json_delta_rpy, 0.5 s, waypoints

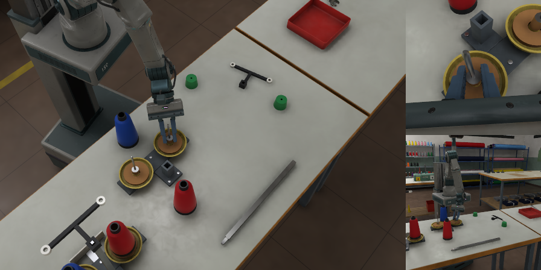R 496 -192 62, 43 -55 -72, -80 -61 -1, 21. Base. Camera 911 -770 1264, -23 46 -86, 89 46 0

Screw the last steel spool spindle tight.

{"arm": {"position": {"x": 0.7, "y": -1.1, "z": 3.9}, "rotation": {"roll": 0.2, "pitch": 0.1, "yaw": 0.0}, "grip": 0.38}}
